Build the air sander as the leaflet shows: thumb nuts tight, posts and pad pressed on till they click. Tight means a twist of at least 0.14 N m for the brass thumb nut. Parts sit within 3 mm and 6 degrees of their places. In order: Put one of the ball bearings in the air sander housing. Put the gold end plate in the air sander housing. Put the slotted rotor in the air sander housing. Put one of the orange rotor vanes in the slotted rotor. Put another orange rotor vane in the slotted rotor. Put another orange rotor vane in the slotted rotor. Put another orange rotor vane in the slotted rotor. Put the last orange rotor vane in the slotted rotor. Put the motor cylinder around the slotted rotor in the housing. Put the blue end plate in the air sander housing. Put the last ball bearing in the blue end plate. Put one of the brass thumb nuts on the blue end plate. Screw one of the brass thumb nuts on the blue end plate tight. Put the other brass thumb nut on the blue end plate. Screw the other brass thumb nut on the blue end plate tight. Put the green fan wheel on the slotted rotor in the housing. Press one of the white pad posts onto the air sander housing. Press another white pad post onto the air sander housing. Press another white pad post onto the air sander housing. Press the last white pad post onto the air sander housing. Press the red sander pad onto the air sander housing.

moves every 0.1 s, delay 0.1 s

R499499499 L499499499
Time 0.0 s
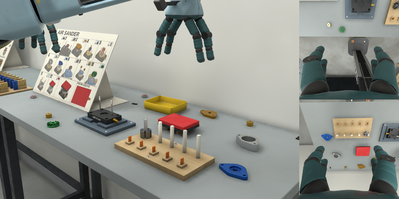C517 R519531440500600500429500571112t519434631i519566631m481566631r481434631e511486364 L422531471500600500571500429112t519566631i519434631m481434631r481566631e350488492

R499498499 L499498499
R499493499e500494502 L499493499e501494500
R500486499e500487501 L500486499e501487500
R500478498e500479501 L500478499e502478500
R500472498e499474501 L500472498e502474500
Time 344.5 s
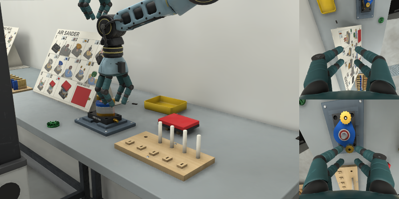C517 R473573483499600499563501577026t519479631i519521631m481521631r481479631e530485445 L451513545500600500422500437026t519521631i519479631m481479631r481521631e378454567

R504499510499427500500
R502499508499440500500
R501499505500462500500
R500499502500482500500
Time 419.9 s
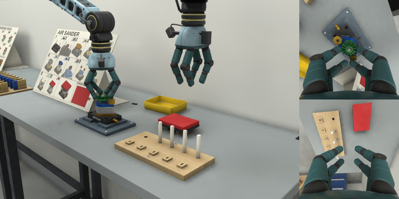C517 R526549451500600499575501566026t518479631i519521631m481521631r481479631e507465383 L462571494499600498401499488033t519525631i519475631m481490627r481509626e404483533

hold
Lr500501500
hold
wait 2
L498500500
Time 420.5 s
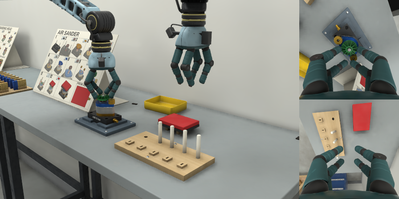C517 R526549451499600499575501566026t518479631i519521631m481521631r481479631e507465383 L462571494500600498401499487033t519525631i519475631m481490627r481510627e404483533

hold
L498500499
L499500499
L500500499
L500500500
L499500501
L498500501
L497500500
L497501500
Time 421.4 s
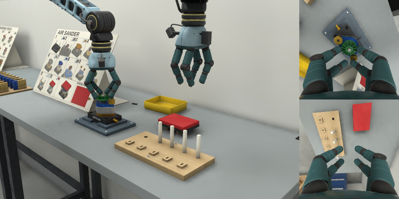C517 R526549451499600499575501566026t518479631i519521631m481521631r481479631e507465383 L462571494499600498401499488033t519525631i519475631m481490627r481510627e404483533

L498502500499500499500
L499502500
L499503500
hold
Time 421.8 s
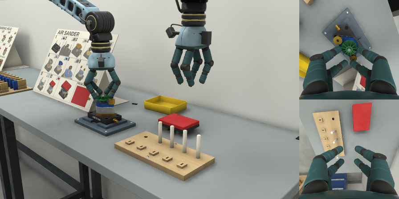C517 R526549451500600499575501566026t518479631i519521631m481521631r481479631e507465383 L462571494500600498401500487033t519525631i519475631m481490627r481510626e404483534

hold
L499500500
hold
hold
L499500500
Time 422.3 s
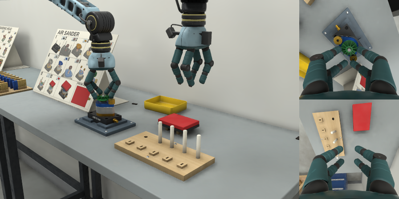C517 R526549451499600499575501566026t518479631i519521631m481521631r481479631e507465383 L462571494500600498401500487033t519525631i519475631m481490627r481510626e404483534

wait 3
L499500500
L499499500
hold
L499500501
L498500501
hold
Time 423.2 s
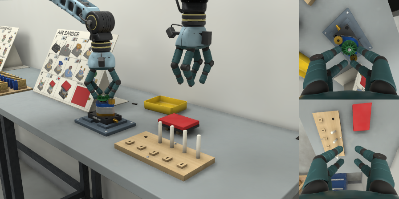C517 R526549451499600499575501566026t518479631i519521631m481521631r481479631e507465383 L462571494500600497401500487033t519525631i519475631m481490627r481510627e404483534

L497500500
L498500499
hold
L499500499
L499501500
hold
L499502500
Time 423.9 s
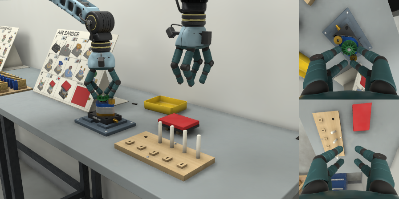C517 R526549451499600499575501566026t518479631i519521631m481521631r481479631e507465383 L462571494500600497401500488033t519525631i519475631m481490627r481510626e404483534

L499503500
hold
Li499517495r500502502
hold
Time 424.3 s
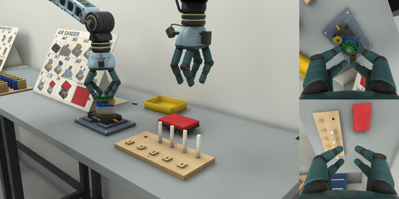C517 R526549451499600499575501566026t518479631i519521631m481521631r481479631e507465383 L462571494500600498401500487033t519525631i519475631m481490627r481509626e404484533

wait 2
L500501502
L499500502
L498500502
L497500501
L498501499
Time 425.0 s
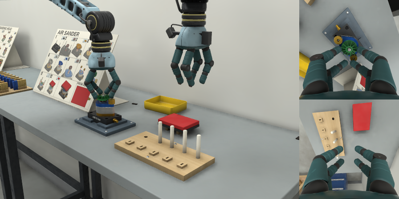C517 R526549451499600499575501566026t518479631i519521631m481521631r481479631e507465383 L462571494500600497401500488033t519525631i519475631m481490627r481510627e404483534

hold
L500501499
L501501500
L500501501
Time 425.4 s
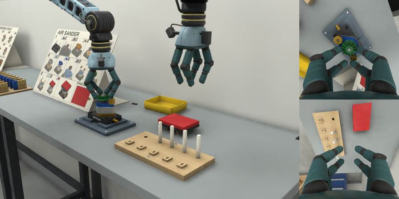C517 R526549451500600499575501566026t518479631i519521631m481521631r481479631e507465383 L462571494500600498401500488033t519525631i519475631m481490627r481510627e404483534

L499502502
L499503501
L499504500500501500500
hold
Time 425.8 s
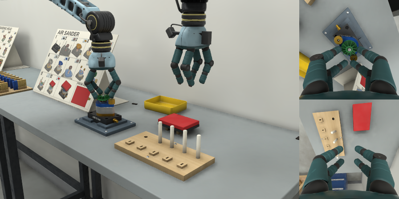C517 R526549451499600499575501566026t518479631i519521631m481521631r481479631e507465383 L462571494500600498401500488033t519525631i519475631m481490627r481510627e404483533

hold
hold
L499496501
L499490501
L499485501
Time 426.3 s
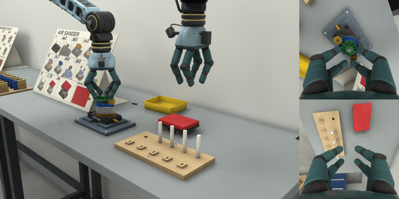C517 R526549451499600499575501566026t518479631i519521631m481521631r481479631e507465383 L462571494499600498401499488033t519525631i519475631m481490627r481511627e404483534

L499483500t500489497i499517495r500499500
L498487499
hold
hold
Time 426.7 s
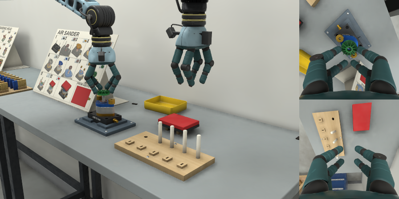C517 R526549451499600499575501566026t518479631i519521631m481521631r481479631e507465383 L462566494500600498401500488033t519525631i519475631m481490627r481511628e404481535

hold
hold
hold
hold
